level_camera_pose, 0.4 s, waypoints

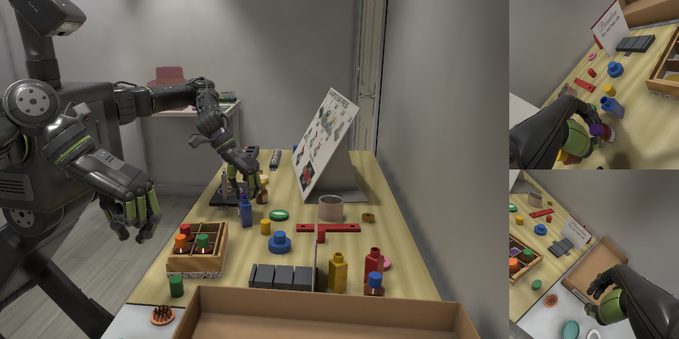R -195 282 535, 0 100 0, 100 0 -2, 12, tips 15 33 125, 23 60 125, 6 60 126, -10 40 66, -21 39 60. L -42 423 995, 1 100 1, -88 0 47, 16, tips 15 -31 124, 24 -62 126, 6 -63 125, -9 -40 60, -21 -39 54. Base. Camera 1306, -1 33 94, 100 3 0
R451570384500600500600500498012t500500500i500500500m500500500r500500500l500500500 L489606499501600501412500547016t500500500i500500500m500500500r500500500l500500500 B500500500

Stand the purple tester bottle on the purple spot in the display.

R451571384500600501600500498012t500499500i500501500r500500499l500500499 L489599499501600502412500547002t501489497i499507498m500504498r500499497l500499498
